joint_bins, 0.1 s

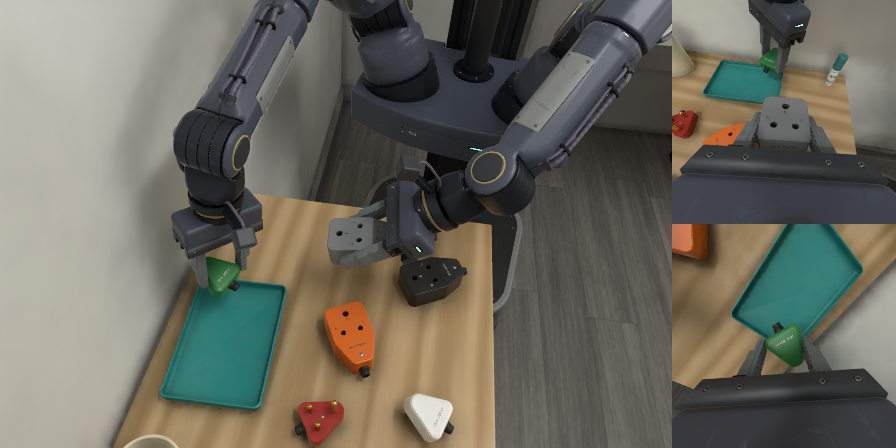R joints -9 58 -21 50 -6 66 123, 670 -240 79, 12 -6 -99, 83 -55 13, 52. L joints -14 49 -1 84 51 36 77, 584 -70 118, 22 -77 -60, -96 -28 0, 60. Torso joints 407. Camera 1038 76 708, -61 -23 -76, -35 94 0

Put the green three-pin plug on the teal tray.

128 130 127 129 127 126 129 97 128 128 128 128 128 128 128 115 128
